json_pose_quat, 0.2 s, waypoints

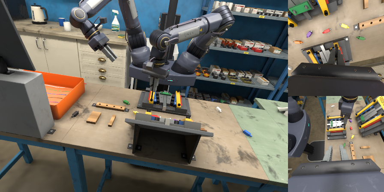R 432 -251 214, 0 71 -70, 100 1 0, 24. L 501 -38 119, -3 1 -100, -36 -93 0, 6. Base. Camera 1174 -26 487, -85 -6 -52, -14 99 10
{"right": {"position": [0.432, -0.251, 0.214], "rotation": [0.272, -0.651, -0.655, -0.272], "gripper": 0.024}, "left": {"position": [0.501, -0.038, 0.119], "rotation": [0.002, -0.983, 0.182, 0.013], "gripper": 0.006}, "base": [0.000, 0.000, 0.000]}

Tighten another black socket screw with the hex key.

{"left": {"position": [0.499, -0.037, 0.117], "rotation": [0.005, -0.915, 0.403, 0.013], "gripper": 0.000}}
